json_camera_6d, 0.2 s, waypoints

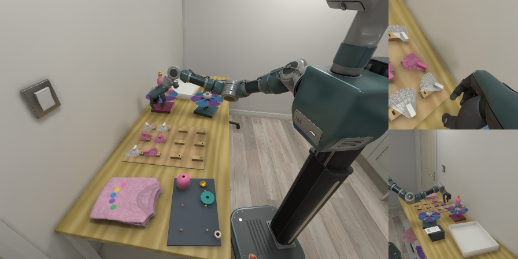R -209 -126 1017, -5 78 62, -95 16 -28, 16, tips 15 25 124, 15 69 126, 6 43 74, -10 41 66, -22 39 59. Base. Camera 634, 2 -80 -60
{"arm": {"position": [-0.209, -0.126, 1.017], "rotation": [0.317, 0.604, -0.731, -0.947, 0.160, -0.278], "gripper": 0.016, "thumb": [0.015, 0.025, 0.124], "index": [0.015, 0.069, 0.126], "middle": [0.006, 0.043, 0.074], "ring": [-0.010, 0.041, 0.066], "little": [-0.022, 0.039, 0.059]}, "base": [0.000, 0.000, 0.000]}

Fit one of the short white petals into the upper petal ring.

{"arm": {"position": [-0.212, -0.123, 1.015], "rotation": [0.318, 0.604, -0.731, -0.947, 0.162, -0.278], "gripper": 0.016, "thumb": [0.015, 0.025, 0.124], "index": [0.015, 0.069, 0.126], "middle": [0.006, 0.043, 0.074], "ring": [-0.010, 0.040, 0.065], "little": [-0.022, 0.039, 0.059]}, "base": [-0.001, -0.001, -0.001]}
